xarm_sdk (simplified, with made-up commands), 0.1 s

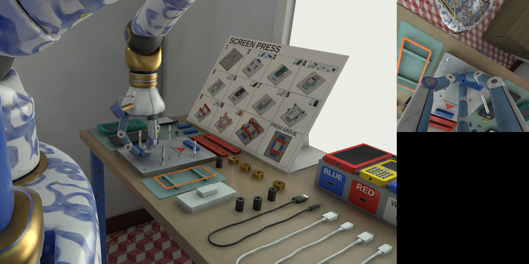R 281 -263 37, 0 -1 -100, 97 25 0, 15, tips 0 -15 146, 14 8 146, -14 8 146. Base. Camera -441 -117 359, 88 -33 -35, -33 -94 6
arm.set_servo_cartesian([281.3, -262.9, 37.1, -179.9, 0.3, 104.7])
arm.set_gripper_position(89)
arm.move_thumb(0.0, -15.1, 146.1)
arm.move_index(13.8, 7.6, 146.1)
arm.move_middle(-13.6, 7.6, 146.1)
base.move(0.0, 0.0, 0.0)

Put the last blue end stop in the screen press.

arm.set_servo_cartesian([281.1, -261.3, 36.4, -178.6, 0.7, 104.7])
arm.set_gripper_position(0)
arm.move_thumb(0.0, -11.5, 144.5)
arm.move_index(6.8, 5.5, 143.1)
arm.move_middle(-5.9, 4.7, 142.4)
